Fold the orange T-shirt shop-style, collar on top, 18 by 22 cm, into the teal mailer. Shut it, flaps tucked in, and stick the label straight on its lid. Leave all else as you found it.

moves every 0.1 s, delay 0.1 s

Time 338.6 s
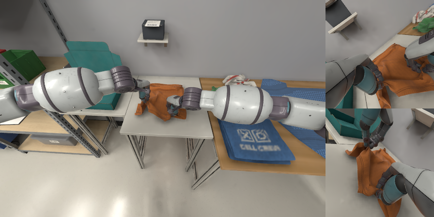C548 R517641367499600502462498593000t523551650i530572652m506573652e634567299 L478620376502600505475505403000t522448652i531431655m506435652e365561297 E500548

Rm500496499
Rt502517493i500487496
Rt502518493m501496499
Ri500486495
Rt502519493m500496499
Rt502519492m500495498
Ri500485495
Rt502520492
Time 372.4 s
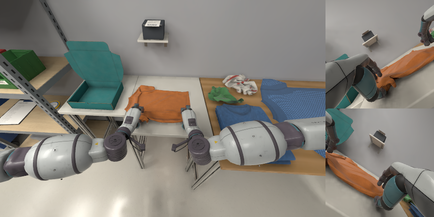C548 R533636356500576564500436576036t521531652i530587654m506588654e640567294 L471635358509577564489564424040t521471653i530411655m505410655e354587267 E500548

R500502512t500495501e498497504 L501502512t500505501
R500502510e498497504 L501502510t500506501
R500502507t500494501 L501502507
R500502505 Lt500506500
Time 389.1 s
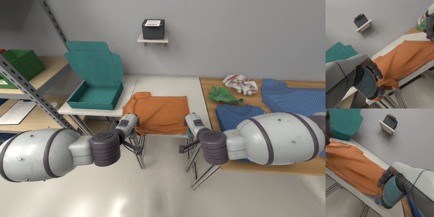C549 R536634336499595531493469595028t521534653i530582654m506582654e648555288 L467632334503595531492531405027t521466653i530418655m506418655e350576269 E500548

R508484500494488500500t500497500 L499482499495506500500t500502500i500499500m500498500
R509485500494487500500t500496500i500504500m500504500 L499482499495507501500t500505500i500495500m500495500
R509487500495487500500 L498485499495508501500t500502500i500498500m500498500
R508490500497487500500t500496500i500504500m500504500 L498488500496508500500t500505500i500495500m500496500
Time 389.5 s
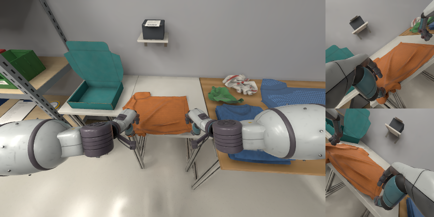C548 R539628336496597523476477594036t521530653i530586654m506586654e655545280 L467625333504597524482524405034t521469653i530415655m506414655e347569268 E500548

R508494501498488501500e514486477 L498492500497509500500m500497500
R508497501499487502500e512488477 L497493501498510500500
R508498502500486502500 L496495502499512500500
R509499503501485502500 L495496503499514500500m500499500
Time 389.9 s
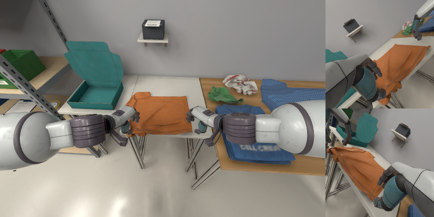C549 R542626336491598519459479589042t521527653i530589654m506590654e661539270 L466622333506598519469520407041t521473653i530411655m506411655e344563265 E500548

R509499504501484502500t500499500 L494496504499516500500
R509500505501483502500 L493496506499518500500
R509499507501481502500e507492485 L492497506499518500500t500501500i500499500
R509499507501481503500e504493489 L492498506499518500500
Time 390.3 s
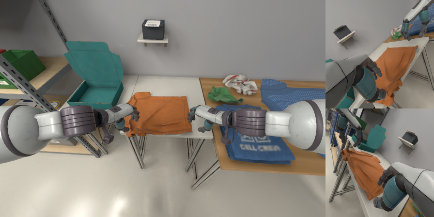C548 R545626337485597518440476577043t521527653i530589654m506590654e665536262 L464620335509598517448519417042t521473653i530411655m506410655e340556259 E500548

R509499507501483503500e502488495 L493498505499516500500
R507499506501487502500e498484503 L495497505499512500500
R505500505501490501500e496481508 L496499503499509500500
R503501504500491501500e492472515 L497499503499508499500e500496499
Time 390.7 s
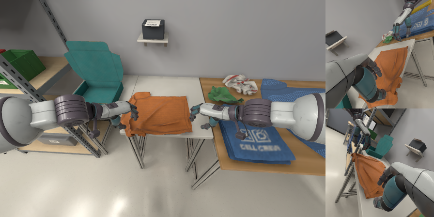C548 R548625339478596516425473561043t521526653i530589654m506590654e666532259 L462619336512598513432518429043t521474653i530410655m506410655e338551256 E500548

R504500505500493501500e490469517 L497500503500507499500e499492500
R502500504500496500500e494482510 L498500501
Re500500501
R500500499500500500500e504509495
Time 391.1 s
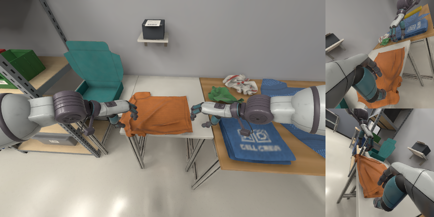C549 R549625341476596514421472554043t521526653i530589654m506590654e664522264 L461619337514598512427518435043t521474653i530410655m506410655e337548255 E500548

Re505513493
Re505514494
Re504516493 Le501503500
Re504516492
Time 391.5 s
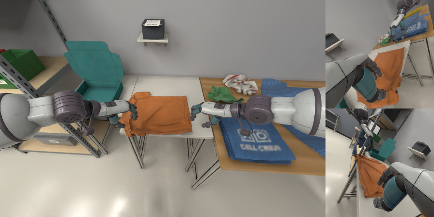C548 R549624340476596514421472554043t521526653i530590654m506590654e665526261 L461618337514598512427518434043t521474653i530410655m506410655e337548255 E500548

Re504515492
Re503516493
Re503514493
Re502511495
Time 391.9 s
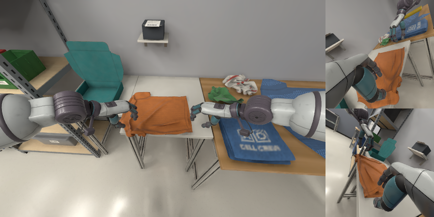C548 R549625341476596514421472554043t521526653i530590654m506590654e667534259 L461619337514598513427518434043t521474653i530410655m506410655e337549256 E500548

Re502514494
Re502512494
Re501513495
Re502513494
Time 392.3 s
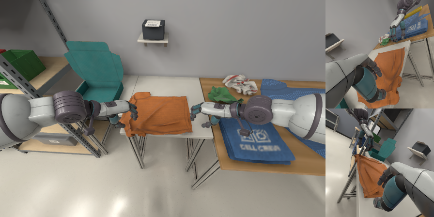C548 R549625341476596514421472554043t521526653i530590654m506590654e668539256 L461619337514598512427518434043t521474653i530410655m506410655e337549256 E500548

Re501512495
Re501511495
Re501511495
Re501511495
